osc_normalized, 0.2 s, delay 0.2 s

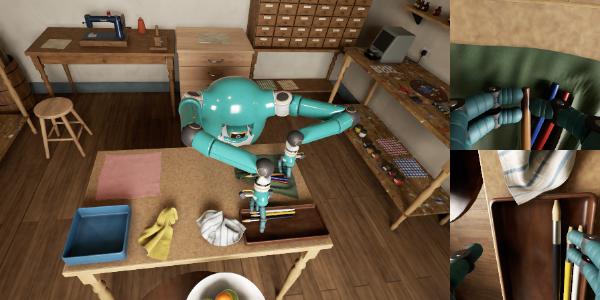R 643 6 86, 27 0 -96, -96 1 -27, 101, tips 0 -59 145, 12 58 147, -12 58 146. L 364 209 18, 1 -1 -100, 100 2 1, 6, tips 0 13 129, 12 -10 131, -12 -10 131. Base. Camera 1189 -264 1000, -71 14 -69, 13 99 7

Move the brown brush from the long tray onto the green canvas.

[0.000, 0.000, 0.000, 0.000, 0.000, 0.000, -0.59, 0.000, 0.000, 0.000, 0.000, 0.000, 0.000, 0.000, 0.000, 0.000, 0.000, 0.000, 0.000, 0.000, 0.000, 0.000, 1.00, 0.000, 0.000, 0.000, 0.000, 0.000, 0.000, 0.000, 0.000, 0.000, 0.000, 0.000, 0.000]
